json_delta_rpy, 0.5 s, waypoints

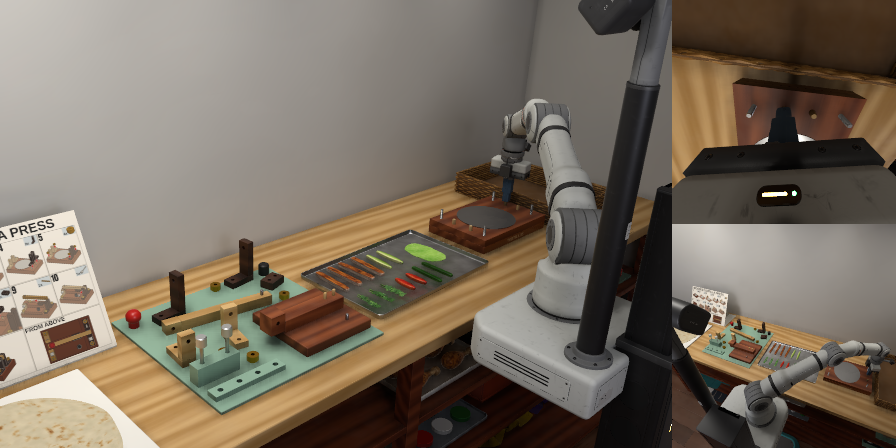R 570 -525 71, 0 0 -100, -98 -20 0, 0. Base. Camera -606 1355 890, 66 -64 -40, -69 -73 4

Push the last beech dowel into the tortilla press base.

{"arm": {"position": {"x": 0.1, "y": 2.1, "z": 3.9}, "rotation": {"roll": 0.4, "pitch": 0.3, "yaw": 0.0}}, "base": {"forward": 0.1, "left": 0.0, "turn_left": 0.0}}
